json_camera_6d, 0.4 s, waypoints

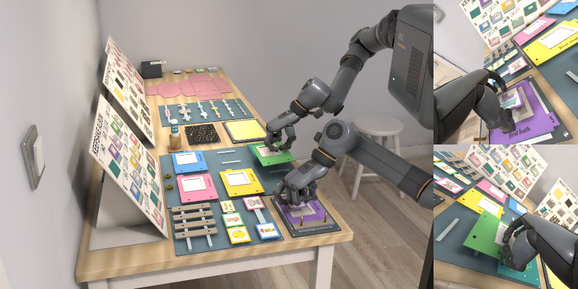R 197 19 1359, 0 91 42, -100 0 0, 0, tips 17 36 108, 25 54 110, 6 45 64, -14 43 57. L 213 161 1129, 3 90 43, 95 -17 28, 25, tips 17 -18 108, 26 -74 110, 6 -44 65, -14 -43 58. Base. Camera 649, -3 -91 -42
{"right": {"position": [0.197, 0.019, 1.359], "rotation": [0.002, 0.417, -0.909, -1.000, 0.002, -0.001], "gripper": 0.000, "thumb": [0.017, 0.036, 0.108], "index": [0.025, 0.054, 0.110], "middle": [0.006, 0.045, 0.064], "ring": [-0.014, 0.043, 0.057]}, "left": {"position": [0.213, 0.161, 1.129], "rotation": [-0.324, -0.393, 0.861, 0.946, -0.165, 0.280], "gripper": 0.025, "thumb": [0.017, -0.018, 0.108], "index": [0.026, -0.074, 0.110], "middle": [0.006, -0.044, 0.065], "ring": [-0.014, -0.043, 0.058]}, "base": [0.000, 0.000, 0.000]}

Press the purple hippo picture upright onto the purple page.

{"right": {"position": [0.197, 0.020, 1.359], "rotation": [0.002, 0.417, -0.909, -1.000, 0.002, -0.001], "gripper": 0.000, "thumb": [0.021, 0.059, 0.093], "index": [0.023, 0.032, 0.092], "middle": [0.006, 0.045, 0.064], "ring": [-0.013, 0.043, 0.057]}, "left": {"position": [0.222, 0.165, 1.134], "rotation": [-0.324, -0.392, 0.861, 0.946, -0.168, 0.279], "gripper": 0.010, "thumb": [0.018, -0.024, 0.107], "index": [0.025, -0.067, 0.107], "middle": [0.006, -0.045, 0.064], "ring": [-0.013, -0.043, 0.057]}, "base": [0.000, 0.000, 0.000]}
